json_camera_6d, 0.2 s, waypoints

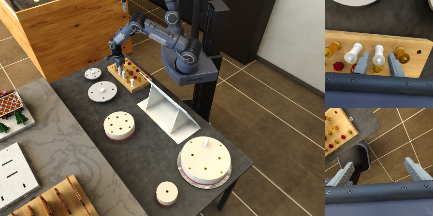R -278 -739 1780, 0 66 75, -23 -73 65, 110. L -312 -283 1787, -1 66 75, -64 -58 51, 39. Base. Camera 1235, 0 -66 -75
{"right": {"position": [-0.278, -0.739, 1.780], "rotation": [-0.974, 0.167, -0.151, -0.225, -0.729, 0.647], "gripper": 0.110}, "left": {"position": [-0.312, -0.283, 1.787], "rotation": [-0.772, 0.471, -0.425, -0.635, -0.579, 0.511], "gripper": 0.039}, "base": [0.000, 0.000, 0.000]}

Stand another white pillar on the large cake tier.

{"right": {"position": [-0.278, -0.739, 1.780], "rotation": [-0.974, 0.166, -0.152, -0.225, -0.730, 0.646], "gripper": 0.110}, "left": {"position": [-0.312, -0.284, 1.788], "rotation": [-0.773, 0.471, -0.425, -0.635, -0.579, 0.511], "gripper": 0.000}, "base": [0.000, 0.000, 0.000]}
